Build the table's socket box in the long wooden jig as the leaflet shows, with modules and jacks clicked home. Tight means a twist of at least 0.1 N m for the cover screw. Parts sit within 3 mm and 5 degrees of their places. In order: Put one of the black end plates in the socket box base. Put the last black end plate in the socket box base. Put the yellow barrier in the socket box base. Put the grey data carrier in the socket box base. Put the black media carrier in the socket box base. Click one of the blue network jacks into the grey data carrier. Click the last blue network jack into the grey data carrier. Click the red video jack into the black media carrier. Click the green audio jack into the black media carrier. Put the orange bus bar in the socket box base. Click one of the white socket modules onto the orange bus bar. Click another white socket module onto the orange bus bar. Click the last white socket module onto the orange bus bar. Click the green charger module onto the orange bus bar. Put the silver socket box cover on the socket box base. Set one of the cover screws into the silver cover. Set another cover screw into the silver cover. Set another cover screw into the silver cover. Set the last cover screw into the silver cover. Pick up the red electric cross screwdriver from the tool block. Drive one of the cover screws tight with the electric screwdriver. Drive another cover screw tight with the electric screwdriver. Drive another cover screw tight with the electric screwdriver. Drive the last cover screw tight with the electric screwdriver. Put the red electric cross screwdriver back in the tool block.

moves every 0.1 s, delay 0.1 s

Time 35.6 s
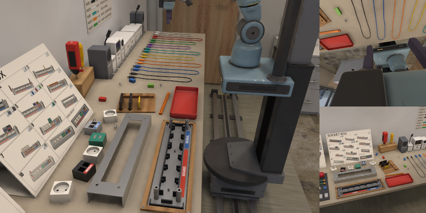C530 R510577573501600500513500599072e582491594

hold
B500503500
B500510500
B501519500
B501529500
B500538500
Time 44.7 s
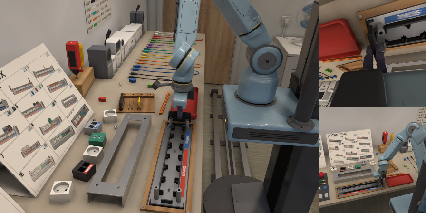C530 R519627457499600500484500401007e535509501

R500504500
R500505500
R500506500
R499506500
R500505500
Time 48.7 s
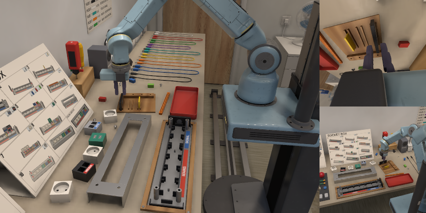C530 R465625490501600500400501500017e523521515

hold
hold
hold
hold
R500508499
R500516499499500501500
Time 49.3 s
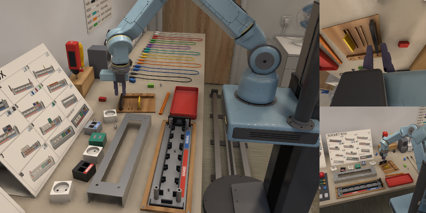C530 R465626490500600501400500500017e523521515

R500515500
R500510500500500500500
R499505499
R498502500
hold
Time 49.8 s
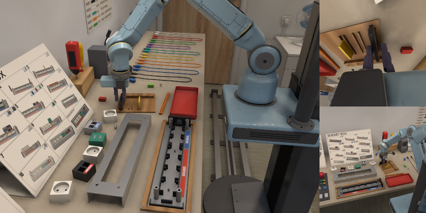C530 R465632490500600500400500499017e520525515

hold
R500500500500500500483
hold
hold
hold
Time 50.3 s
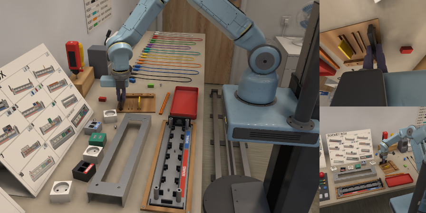C530 R465632490500600500400500499007e520525515

hold
hold
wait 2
R500496500
R500491500
R500484499
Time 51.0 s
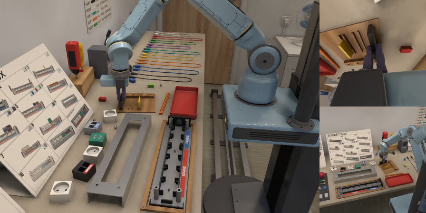C530 R465631490500600500400500499007e520524515

R501479496500502500500
R506474483500507500500
R511473467500513500500
R515476453500518500500
R517481446500522499500
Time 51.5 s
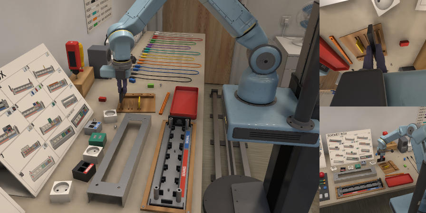C530 R468618480499600500401499514007e526517510

R519486443500523499500
R519489442500523500500
R518490443500523500500
R518492442500523500500
R519494442500523500500
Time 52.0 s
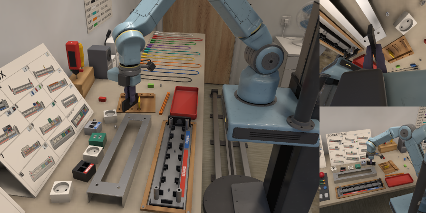C530 R478611448500600500417500555007e532512490

R519494442499523500500
R518496442499523500500
R518497442500524499500e506509465
R519498442500524499500
R519498442500523500500
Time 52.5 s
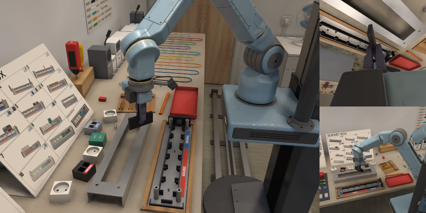C530 R489608416500600501449500586007e537514469

R519500441500524500500
R519502441499524500500
R518503442499523500500
R518505442500523500500
R517510446500522500500
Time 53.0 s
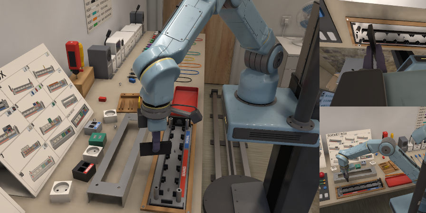C530 R499609383500600500492500600007e542523447

R515515454499519500500
R509521473499511500500
R503526490500504500500
R499527498500501500500
R500525500
